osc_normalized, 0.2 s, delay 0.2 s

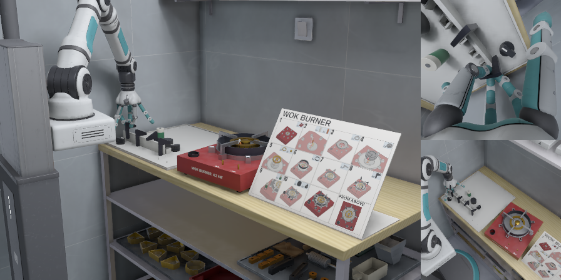R 432 390 87, 0 0 -100, -13 99 0, 5, tips 0 -10 146, 100 -33 140, 6 8 147, -6 9 146, -96 -32 143. Base. Camera -443 -1584 626, 53 80 -28, 84 -55 -1

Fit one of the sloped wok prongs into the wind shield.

[0.028, -0.140, 0.296, -0.003, 0.017, -0.106, 1.00, 0.000, 0.000, 0.000, 0.000, 0.000, 0.000, 0.000, 0.000, 0.000, 0.000, 0.000, 0.000, 0.000, 0.000, 0.000, 0.000, 0.000, 0.000]
